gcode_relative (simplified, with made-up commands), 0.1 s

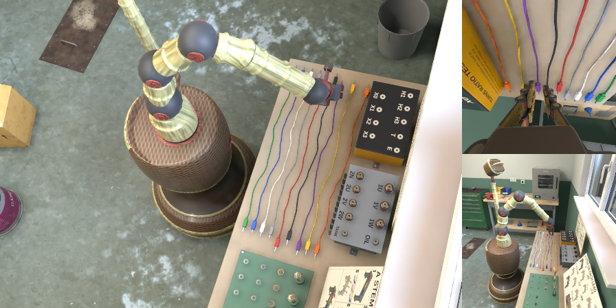R 612 114 50, 23 46 -86, -97 21 -14, 19. Camera 609 -799 1788, -19 35 -92, 98 9 -17

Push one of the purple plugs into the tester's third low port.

G91 G1 X3.4 Y5.5 Z-5.8
